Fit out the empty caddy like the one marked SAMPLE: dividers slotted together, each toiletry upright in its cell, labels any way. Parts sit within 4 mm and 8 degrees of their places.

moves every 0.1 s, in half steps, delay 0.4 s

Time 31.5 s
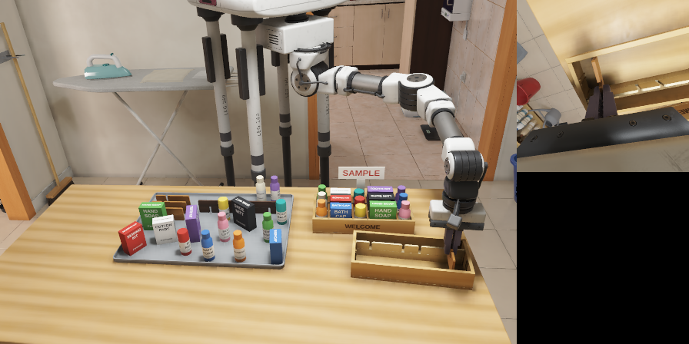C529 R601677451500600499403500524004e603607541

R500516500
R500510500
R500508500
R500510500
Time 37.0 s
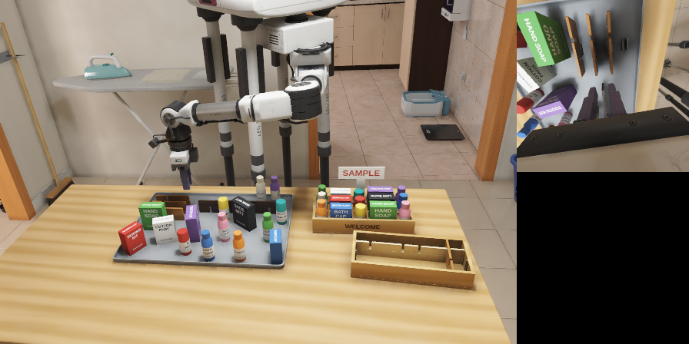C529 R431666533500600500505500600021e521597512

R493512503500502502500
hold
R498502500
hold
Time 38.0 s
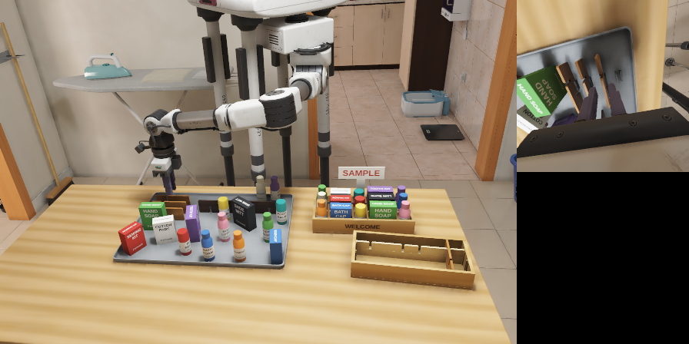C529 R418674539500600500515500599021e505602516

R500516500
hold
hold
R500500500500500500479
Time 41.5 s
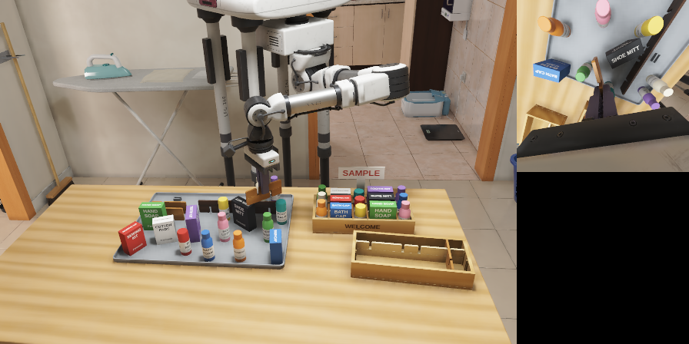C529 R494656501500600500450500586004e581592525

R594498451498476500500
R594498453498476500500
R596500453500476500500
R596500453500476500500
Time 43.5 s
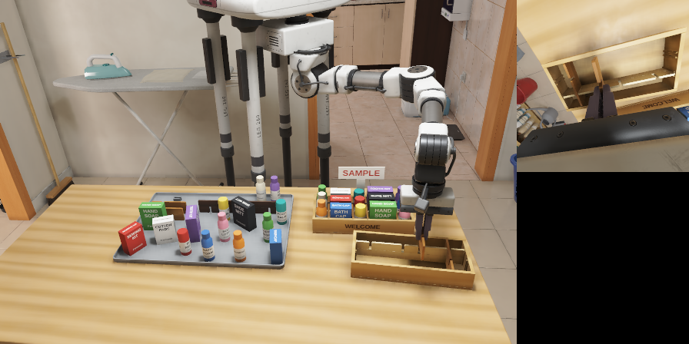C529 R584667455500600500403500524004e604602543

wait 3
R500502500498500500500
R500502500492500501500
R502504502488500502500
R502506502487502504500
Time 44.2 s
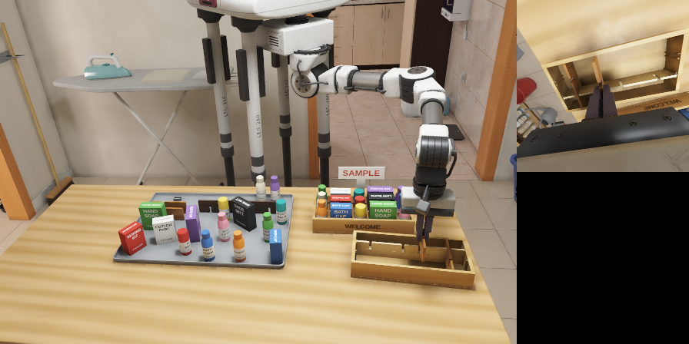C529 R585668455500600500403500523004e604602543

R500508502487502504500
R500510500490500503500
R500510500492500503500
R501510504492500503500
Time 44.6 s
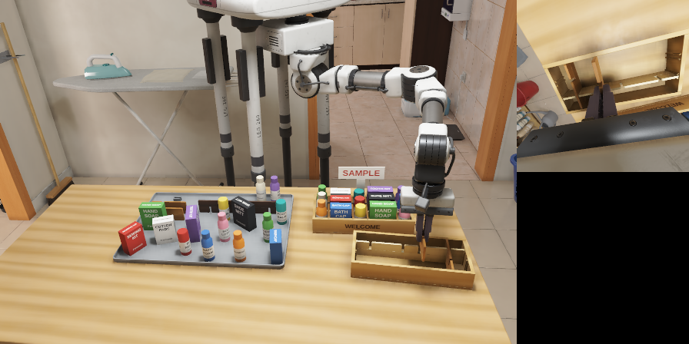C529 R585669455499600493403500523004e606603546

R501508506494500501500
R501506504
R502504502504500499500
R500506502508500497500
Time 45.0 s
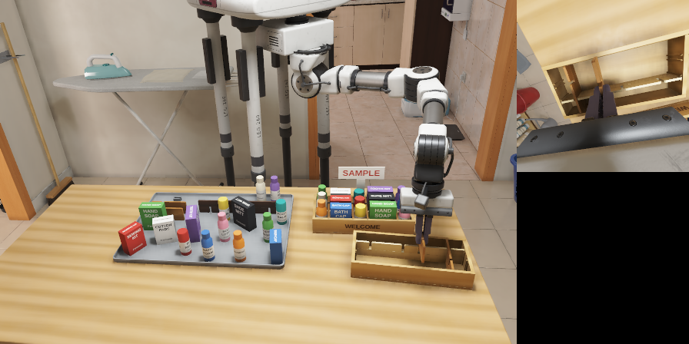C529 R585671455496599486403500524004e610605550

R500508500512500498500
R500508500514500498500
R500510500515500496500
R500510500511500495500
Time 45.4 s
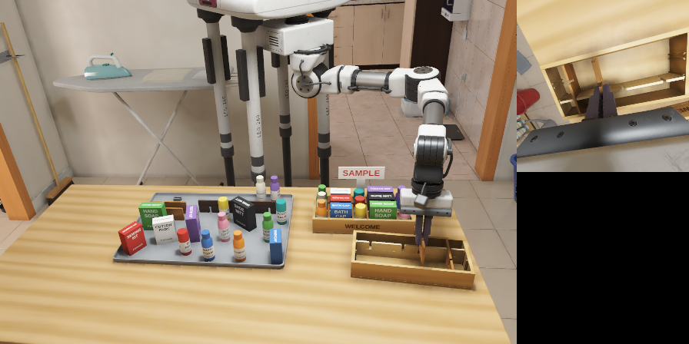C529 R585672456496599486403500524004e611605552

R500512500508500497500
R500512500508500499500
R502512500506500499500
R502512500
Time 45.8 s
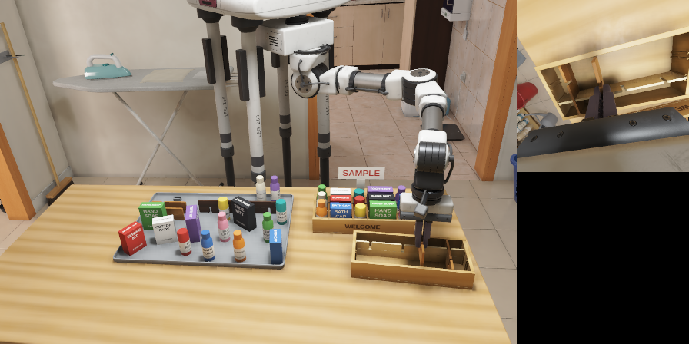C529 R585674456499600495403500524004e607605546

R500512502
R500512502
R500512502
R500512500
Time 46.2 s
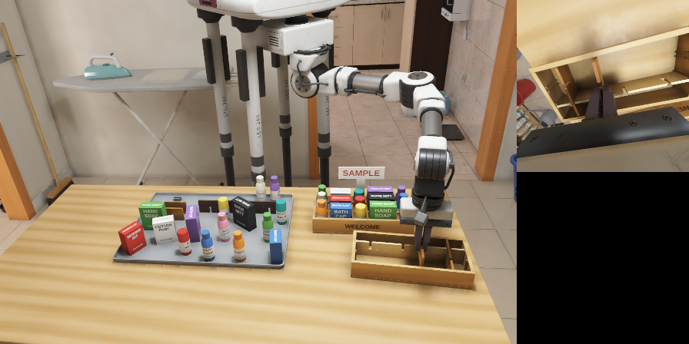C529 R585676455500600500403500524004e605606543

R500512500
R500510500
R500510500
R500510500
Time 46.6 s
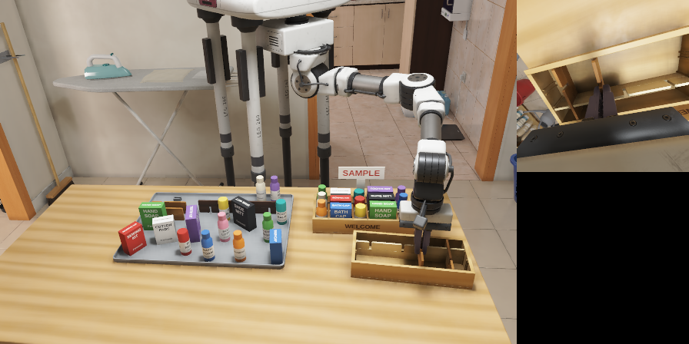C529 R585678455500600500403500524004e604607543

R500510500
R500510500
hold
R500502500
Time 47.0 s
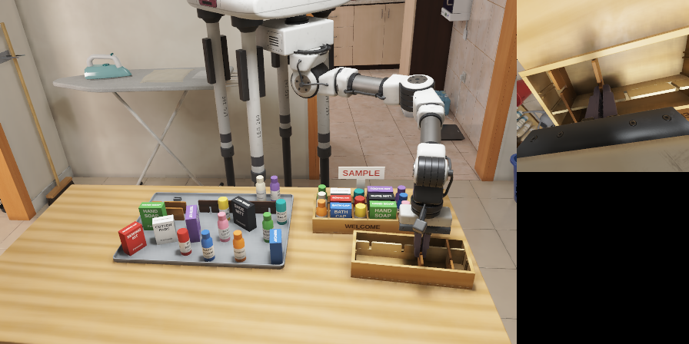C529 R585681455500600500403500524004e604608543

hold
hold
R500502500500500500510
R500502500500500500509
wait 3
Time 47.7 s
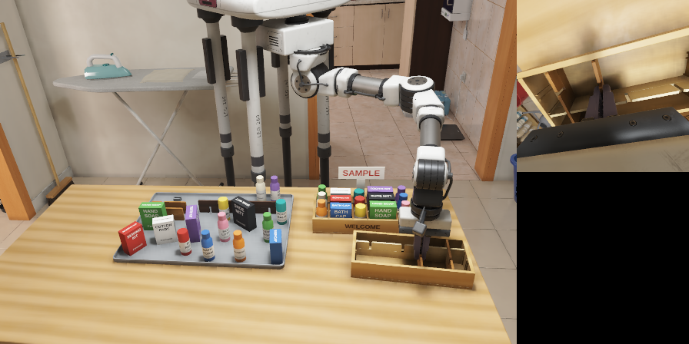C529 R585682455500600500403500524004e604609542

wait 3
R500472500
R496444501
R474428512500506500500
R450426521500512500508e505466509
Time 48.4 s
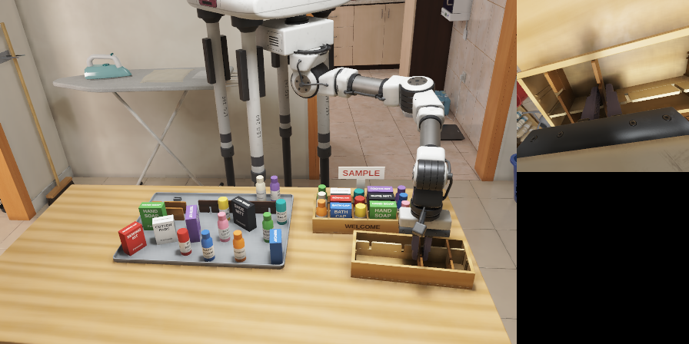C529 R585683455500600500403500524013e604609542

R427442532500518500500
R412466538500522500500
R405482541502524500500
R403490543502524500500
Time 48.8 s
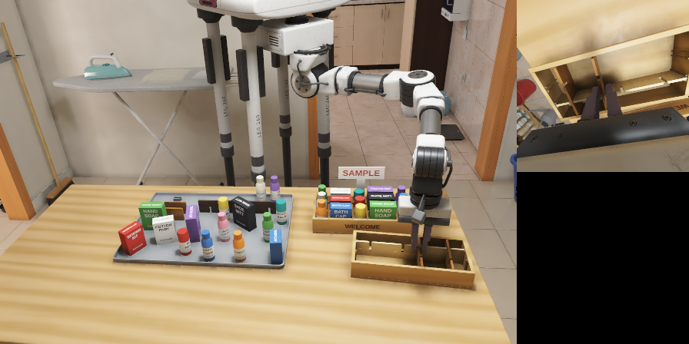C529 R582673456500600500403500526013e605604544

R401496542500524500500
R401500542500524502500
R401500542502524502500
R401500542502526500500
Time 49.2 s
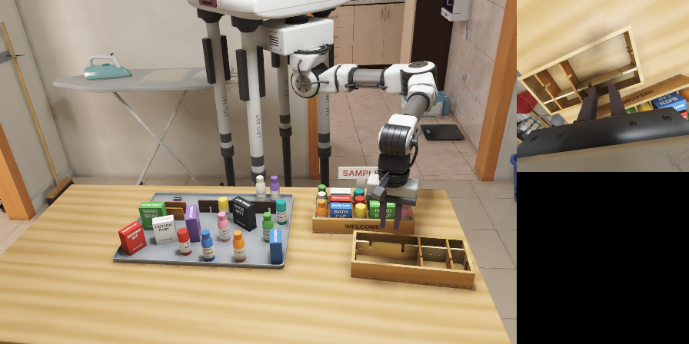C529 R565663464500600500409500541021e605599545

R401500542500526500500
R401500542500524500500
R403500543502524500500
R403500543502524502500
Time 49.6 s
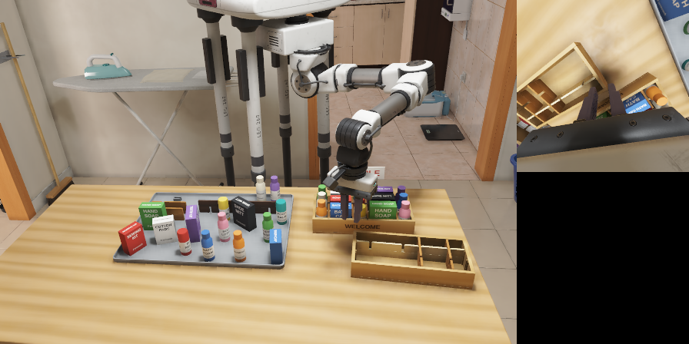C529 R543663474500600500418500557021e603597542

R401500542500524502500
R401500544500524500500
R401500544500526500500
R403500543500526500500
